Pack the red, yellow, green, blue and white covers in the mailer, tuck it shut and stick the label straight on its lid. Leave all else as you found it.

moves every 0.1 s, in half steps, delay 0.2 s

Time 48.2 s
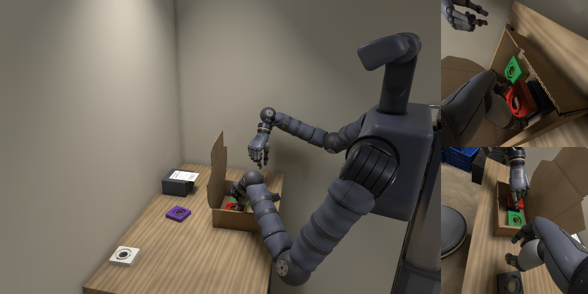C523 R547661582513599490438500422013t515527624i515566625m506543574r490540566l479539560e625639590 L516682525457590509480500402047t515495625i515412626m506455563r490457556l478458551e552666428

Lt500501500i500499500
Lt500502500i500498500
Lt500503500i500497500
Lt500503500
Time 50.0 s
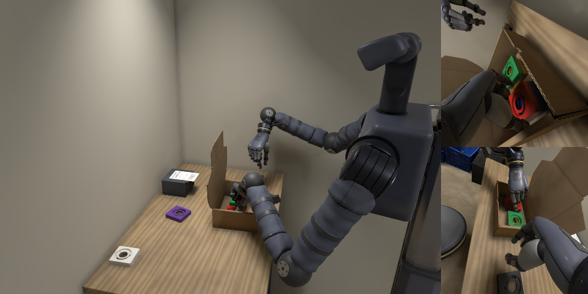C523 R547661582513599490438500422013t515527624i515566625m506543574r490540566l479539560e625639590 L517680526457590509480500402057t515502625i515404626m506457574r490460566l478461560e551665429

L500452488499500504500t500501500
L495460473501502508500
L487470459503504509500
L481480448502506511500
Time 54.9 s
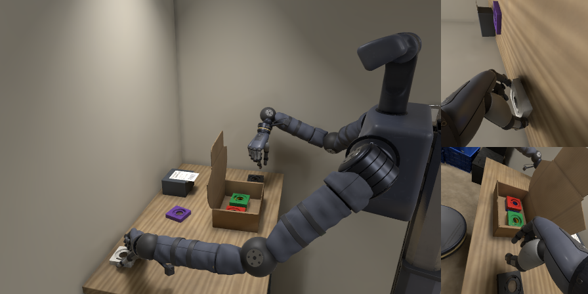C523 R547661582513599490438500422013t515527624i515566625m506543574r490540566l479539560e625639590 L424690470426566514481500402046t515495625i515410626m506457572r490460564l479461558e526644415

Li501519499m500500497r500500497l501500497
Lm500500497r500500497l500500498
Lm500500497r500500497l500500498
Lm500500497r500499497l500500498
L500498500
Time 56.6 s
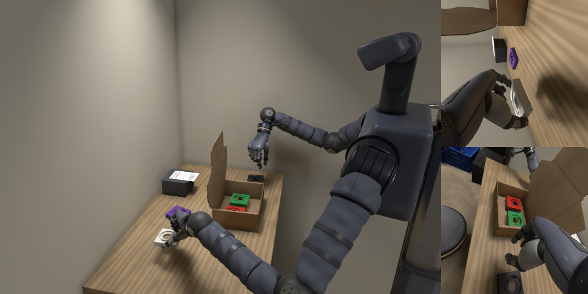C523 R547661582513599490438500422013t515527624i515566625m506543574r490540566l479539560e625639590 L467674476427566516478499403047t515495625i515411626m506455563r489457556l478458551e546649386

L599478528500502498500
L594480531500502498500
L589482538
L581482545500502500500e526536535
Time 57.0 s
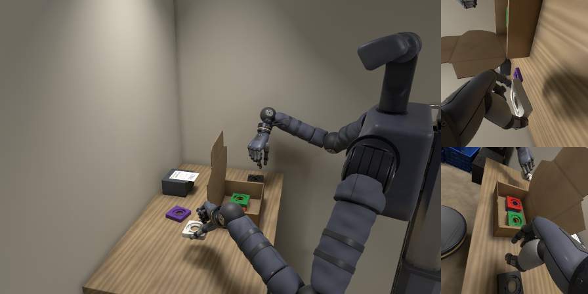C523 R547661582513599490438500422013t515527624i515566625m506543574r490540566l479539560e625639590 L488669481428567518476500403047t515495625i515411626m506455563r489457556l478458551e555654384

L572484554e521540551
L564486562e517540564
L554488571e513538577
L547492578500498500500e513534586
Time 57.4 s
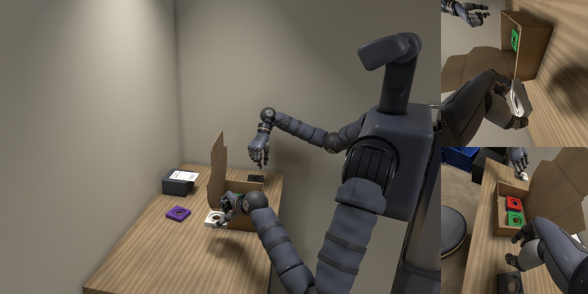C523 R547661582513599490438500422013t515527624i515566625m506543574r490540566l479539560e625639590 L504666493428567518475500403047t515495625i515411626m506455563r489457556l478458551e560662394

L540494584e511530596
L533496589500496500500
L526502590500496500500
L521506585502496502500e500506577
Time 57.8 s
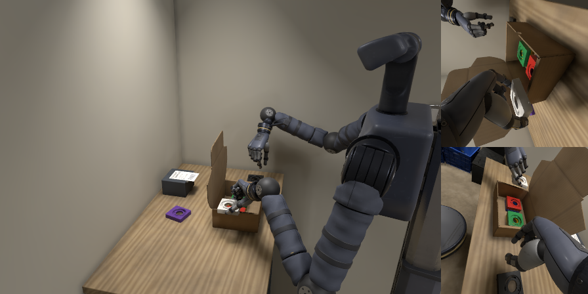C523 R547661582513599490438500422013t515527624i515566625m506543574r490540566l479539560e625639590 L513665511427567517478500403047t515495625i515411626m506455563r489457556l478458551e563669415

L517512564e486498544
L513512539e478492518
L507508516500500500500e485494503
Le494498499
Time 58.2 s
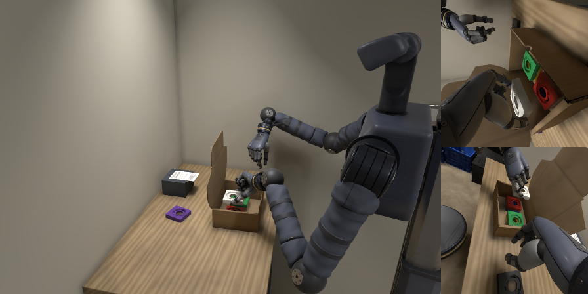C523 R547661582513599490438500422013t515527624i515566625m506543574r490540566l479539560e625639590 L517667525426566515480500402047t515495625i515411626m506455563r489457556l478458551e561669426

hold
hold
L500510500
L500522500
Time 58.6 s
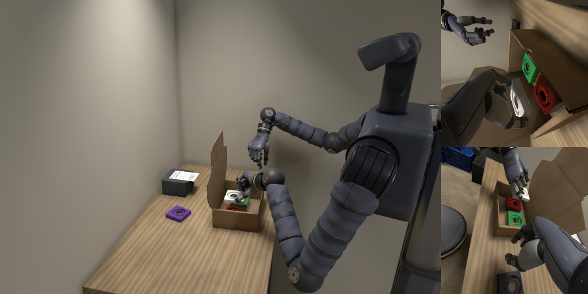C523 R547661582513599490438500422013t515527624i515566625m506543574r490540566l479539560e625639590 L517667525426566515480500402047t515495625i515411626m506455563r489457556l478458551e560669426

L500538498
L500546498
L500542500
L500534500
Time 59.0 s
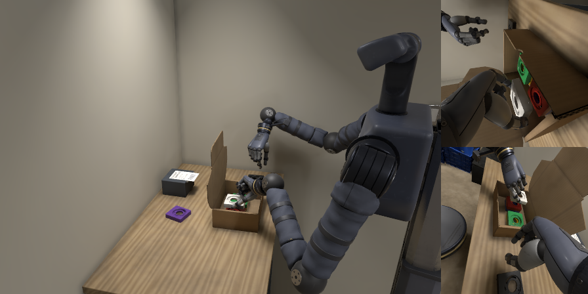C523 R547661582513599490438500422013t515527624i515566625m506543574r490540566l479539560e625639590 L517674525426566515480500402047t515495625i515411626m506455563r489457556l478458551e562669423

L500526500
L500520500t500486500i501514500
Lt500495500i500505500
Lt500501500i500499500
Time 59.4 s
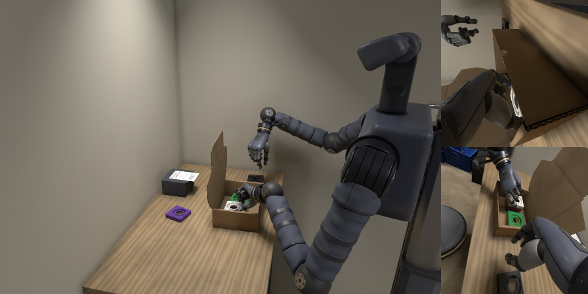C523 R547661582513599490438500422013t515527624i515566625m506543574r490540566l479539560e625639590 L517680526426566515480500402047t515495625i515411626m506455563r489457556l478458551e564670422

L500500498t500502500i500498500
Lt500503500i500497500
hold
L500500500t500502500m500500501r500500501l500500501
Lt500502500i500498500m500501505r500500503l501502503
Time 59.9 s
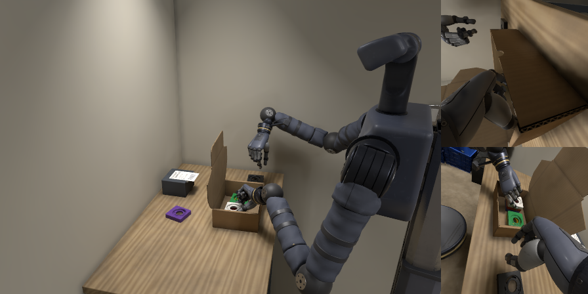C523 R547661582513599490438500422013t515527624i515566625m506543574r490540566l479539560e625639590 L517681525426566515480500402052t515499625i515407626m506455563r489457556l478458551e564670422

Lt500503500i500498500m500502507r500501503l501503504
Li500498500m500502508r500502506l500501502
Lm500500506r500501504l501502503
Lr500500504l501500502
Lm500500502r500500502
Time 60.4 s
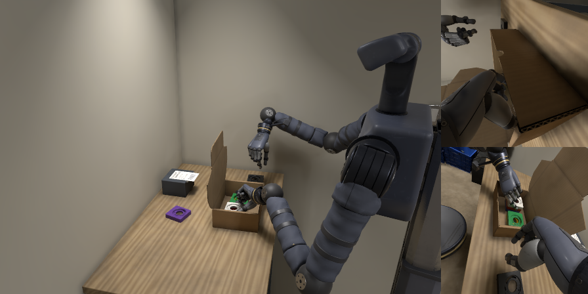C523 R547661582513599490438500422013t515527624i515566625m506543574r490540566l479539560e625639590 L517681525426566515480500402056t515502625i515405626m506457571r490459561l478461555e564670422

Ri500499500 L500498500r500500502l501500502
R494494501498504500500t500505499i500495499m500500499r500500499l500500499 L504486503r500500502l500500502
R487486504496512499500t499500500i499500500m500501500r499500500l499500500 L505468505500498498500t500498500i500503500r500501502l500500502
R477476506492520499500t500500501i500501500 L506442509503496496500t500490500i500510500e478492522
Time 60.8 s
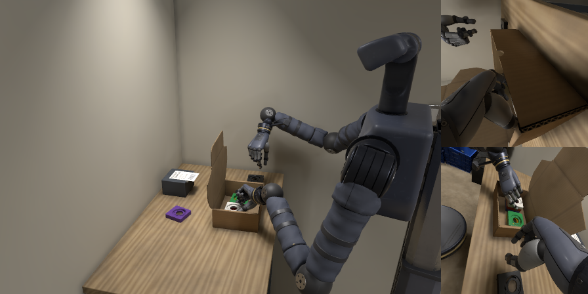C523 R547660582513599489437500422011t515528624i515564625m506543574r490540566l479539559e625639590 L517679526426566515480500402056t515502625i515405626m506457574r490459565l479462558e564670422

R466466508488528498500m500500501r500500501 L506424511507492493500i500510500e460486529
R460458509486532498500l501500500 L503424509513486486500t500491499i500510499e452482528
R456454508486534498500t500500499 L497432504516482478500t500491500i500510500e453480524
R454450508485534495500 L492438501517480475500t500490500i500511500e458480519
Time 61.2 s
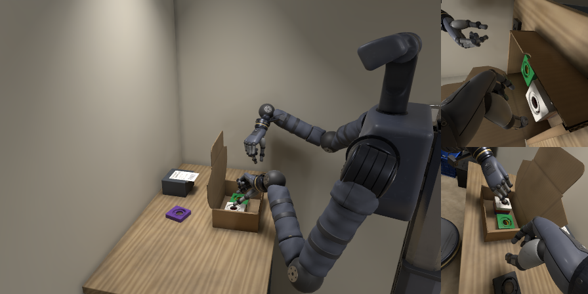C523 R540654583511597479423495436012t515528625i516565625m506544575r490540566l478539560e621638590 L518665527429569514486506401040t515492625i515416626m506457574r490460566l479461559e557668427

R456448508485534495500 L491442496518478477500t500490500i500512500e466482518
R456450508483534495500 L491444496520478477500t500491500i500511500e473484515
R456452508483534495500 L491446494520480477500t500491500i500506500e485490518
R456458508483532495500 L489446492522480480500t500501500e485490518
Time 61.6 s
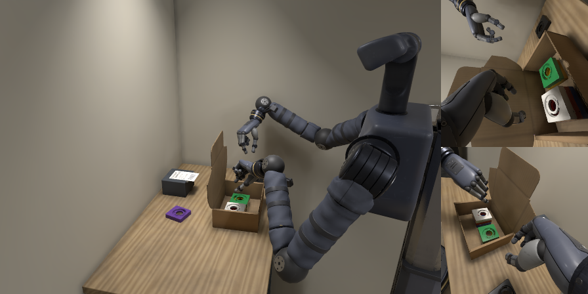C523 R530643584508593465409492459012t515528624i516565625m506544575r490540566l479539560e614634590 L517653527440579514504521402021t515480625i515431626m507457574r490460566l479461559e549663431

R456464508481532493500 L487444492522480480500t500495498i501508498m500500499r500500499e476486512
R458472509479532492500 L488442490522480480500t500496500i500502500m500499500r500499500e464476506
R458478507481532493500 L488440490522480480500t500495499i500504499e470478509
R460486505481532493500 L486440489524480480500t500489498i501509498m500500498r500500498l500499498e479484515
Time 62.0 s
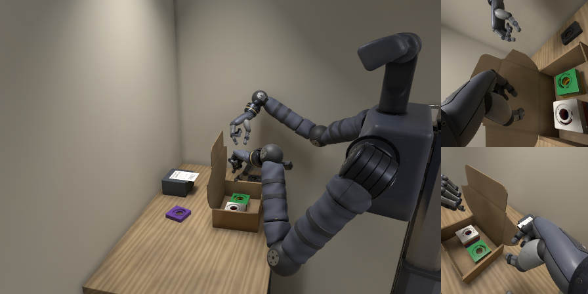C523 R520634586502587450402493483012t515528624i516565625m506544575r490540566l479539560e608630589 L515641525451585520523535409012t515474624i516437625m507457573r490460566l479461559e544660434

R462494505481532494500 L486440489524480480500t500499500i500501500m500500501r500501500l500500501e474482512
R465502502483530495500 L484442489522480480500t500495499i500504499m500500499r500500499l501500500e475480514
R468508498483528493500 L482444489522480480500t500504501i499493501m500500502r500500501l501500501e477480516
R477512492487522496500 L481450493522480480500i499494501e475478514
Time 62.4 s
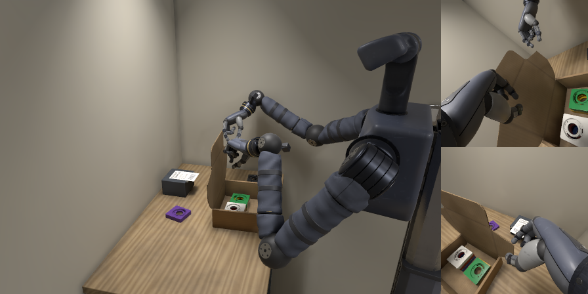C523 R512632586494579439400497507012t515528624i516565625m506544575r490540566l479539560e604630587 L512628523461587528542545421005t515469623i516441624m507456573r490460565l479461559e539656437

R485514491492514497500 L481456494520480479500e472474509
R493508495 L480460496518480477500e472472509
L478464496518480477500e472472509
L478470498516478477500e476474510
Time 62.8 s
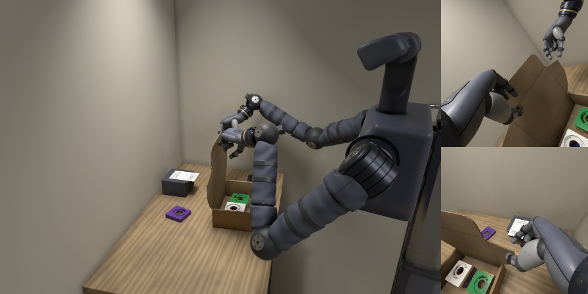C523 R508635585489575434402501518012t515528624i516565625m506544575r490540566l479539560e604632585 L508618522470588537560547436011t515472624i515435625m507456575r490460566l479461559e533651439

L478474500516478477500e485480518
L479478502516478477500e487482518
L479482502514478476500e483478513
L479484504514476476500e480474509
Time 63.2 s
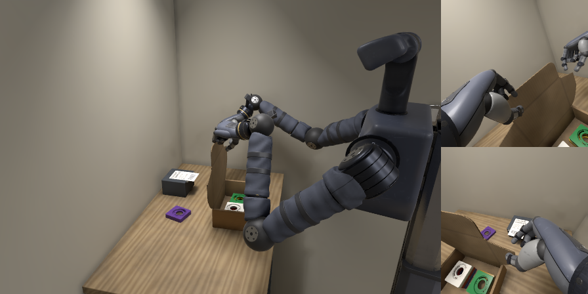C523 R508635585489575434402501518012t515528624i516565625m506544575r490540566l479539560e604632585 L504613523479587544578542453011t515472624i515435625m507456575r490460566l479461559e529646442

L479488504512476476500e481476505
L481494505512478478500e483478503
L482498507512480480500e486482499
L486504508509486485500e495492503
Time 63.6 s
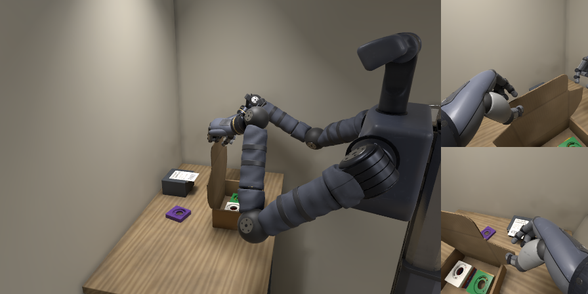C523 R508635585489575434402501518012t515528624i516565625m506544575r490540566l479539560e604632585 L499610524487586550591531472011t515472624i515435625m507456575r490460566l479461559e525641444

L491506506506492491500e503500507
L497506506503496494500e503502505
L500502502
hold
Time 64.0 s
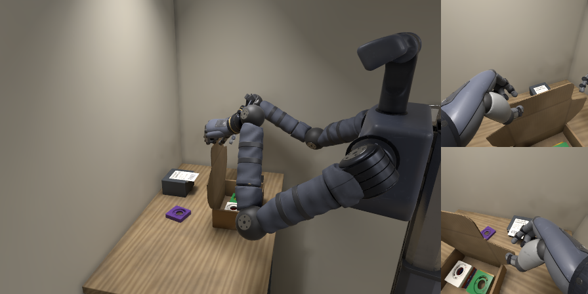C523 R508635585489575434402501518012t515528624i516565625m506544575r490540566l479539560e604632585 L497611526490584553595524480011t515472624i515435625m507456575r490460566l479461559e524640444

hold
L499506504
L498514510
L499522514
L499526516
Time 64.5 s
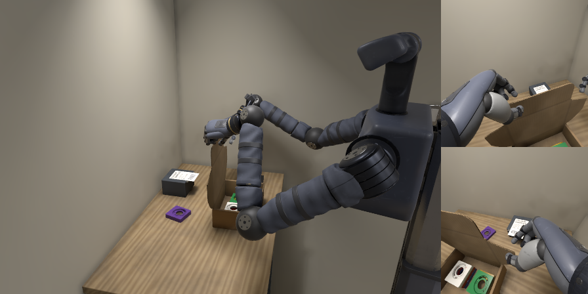C523 R508635585489575434402501518012t515528624i516565625m506544575r490540566l479539560e604632585 L497612527490584553595524480011t515472624i515435625m507456575r490460566l479461559e525640444

L498524514e503506494
L498518510e497500491
L497508506e497498493
L500502502
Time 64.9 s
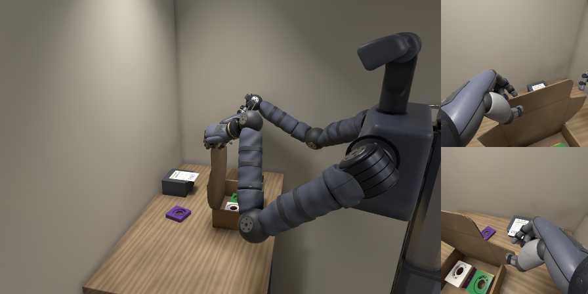C523 R508635585489575434402501518012t515528624i516565625m506544575r490540566l479539560e604632585 L497617530490584553595524480011t515472624i515435625m507456575r490460566l479461559e526642443

hold
Lt500496500i501503500
Li501504500
Lt499496500i500504500
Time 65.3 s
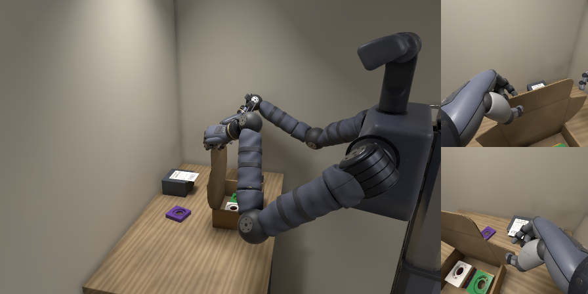C523 R508635585489575434402501518012t515528624i516565625m506544575r490540566l479539560e604632585 L497618530490584553595524480010t515471624i515436625m507456575r490460566l479461559e526642443

Lt500497500i500504500
Lt500497500i500504500
Lt500497500i500504500
Lt500497500i501505500
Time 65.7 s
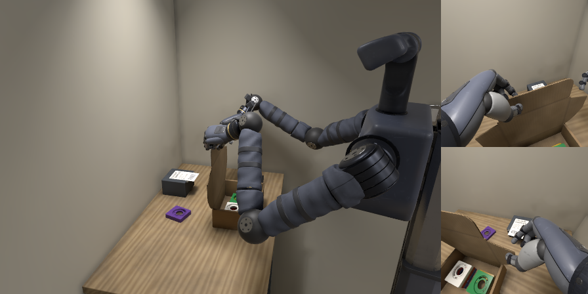C523 R508635585489575434402501518012t515528624i516565625m506544575r490540566l479539560e604632585 L497618530490584553595524480002t515466624i516441625m507456575r490460566l479461559e526642443

Lt500497500i501505500
Lt500497500i501505500
Lt500496500i500504500
Lt500501500i500501500
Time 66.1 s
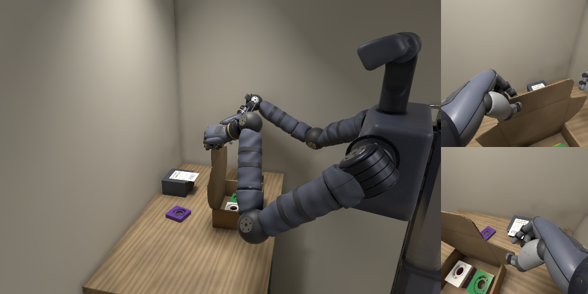C523 R508635585489575434402501518012t515528624i516565625m506544575r490540566l479539560e604632585 L497618530490584553595524480000t515463624i517446626m507456575r490460566l479461559e526642443

Lt500494498i501507497m500500498r500500499
Lt501488495i502514494m500500497r500500497l500500498
Lt502481493i503514493m500500497
L500500500500498502500m500500497r500500497l501500497
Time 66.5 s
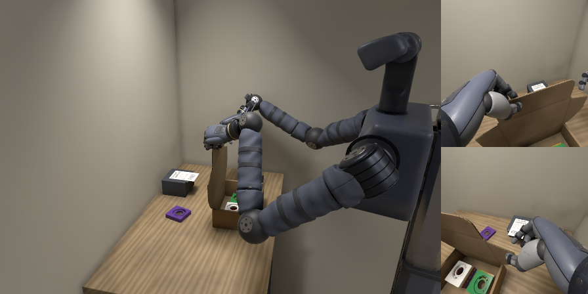C523 R508635585489575434402501518012t515528624i516565625m506544575r490540566l479539560e604632585 L497618530490584553595524480000t515465625i517451625m507456573r490460565l479461559e526642443

L504500499501498506500m500500497r500500497
L511500496502500513500t500484494i499514493m500500497l501499498
L519502493504500521500t499485494i498515493m500500497r500500497l500500498
L528504493507500530500
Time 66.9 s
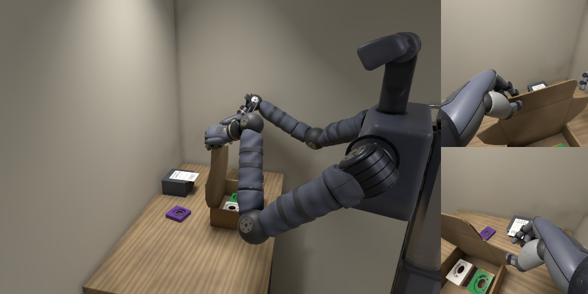C523 R508635585489575434402501518012t515528624i516565625m506544575r490540566l479539560e604632585 L498618530486583553594528481000t517461624i520448625m507456569r490460561l479461555e526643442

L532508493508500534500t502486495m500500497r500499497l500500498
L532512493508500536500
L532518493507500538500m500500497r500499498l500499498
L529524495507500538500e523528451
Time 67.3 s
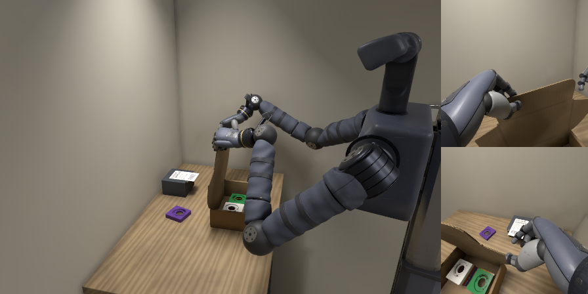C523 R508634585489575434402501518012t515528624i516565625m506544575r490540566l479539560e604632585 L503619528466574558584551483000t516460623i517448625m507456566r490459558l479460553e530649435

L525530496508500536500
L521536498506500536500t501488495m500499498r500499499l500499499
L516544499506500536500
L510550500506500536500
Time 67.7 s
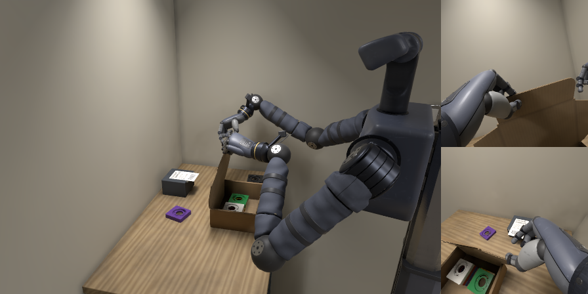C523 R508634584489575435402501518012t515528624i516565625m506544575r490540566l479539560e604632585 L509621527447558562566574487000t516459623i516446626m507456563r490459557l478459552e535654426

L506556501506500536500t500489496r499499499e529518454
L502556502506500536500e522514459
L500550502506500536500e518510469
L498546502506500536500e514506476
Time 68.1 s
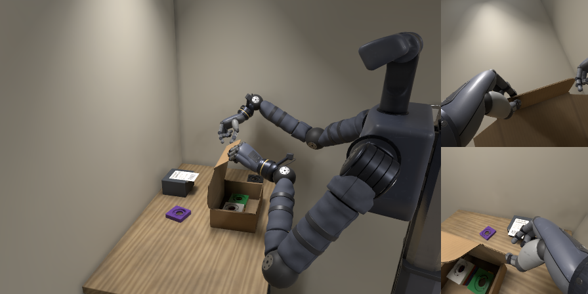C523 R508635585489575434402501518012t515528624i516565625m506544575r490540566l479539560e604632585 L512628526433537564543590492000t515459623i516446626m507455562r490457556l478459551e541658417

L495544503508500536500t502487495e507500483
L493546503506500536500e499498492
L489542504506500536500
L485538503505500531500
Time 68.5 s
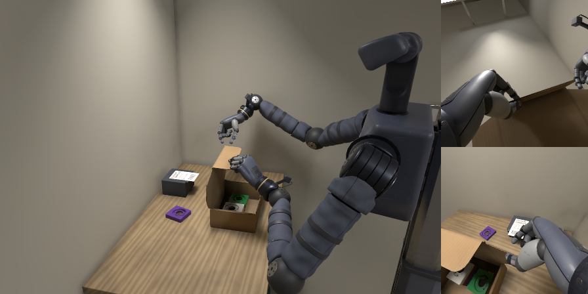C523 R508634584489575435402501518012t515528624i516565625m506544575r490540566l479539560e604632585 L512635526426514566516599497000t515460623i517446626m507455562r489457556l478459551e543659414

L487530504504500523500t504485494i503516493
R500500500 L489522504501500514500t503489496i502512496
L493514503501500506500t501496499i500504499
Lt499501500i499500500
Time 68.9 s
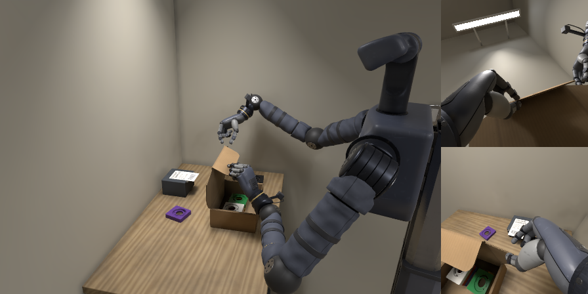C523 R508634584489575435402501518012t515528624i516565625m506544575r490540566l479539560e604632585 L510639527425497566497600501000t515460623i518446626m507455562r489457556l478459551e541658415

Lt500502500i500499499
Lt500504500i500499499
Lt500505500i499499499
Lt500505501i499497499m500501505r500501504l500500503
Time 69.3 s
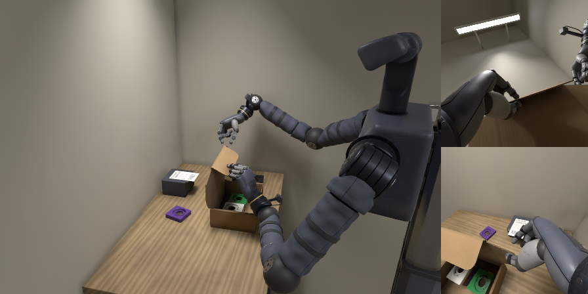C523 R508634585489575434402501518012t515528624i516565625m506544575r490540566l479539560e604632586 L510640527425496567496600501000t514462623i516440626m507455562r489457556l478459551e541658415

Lt500504501m500501504l500501503
Li500500498m500501507r500502507l501502506
Lt501502500m500500504r500500504
Li500503499r500500503l500500503
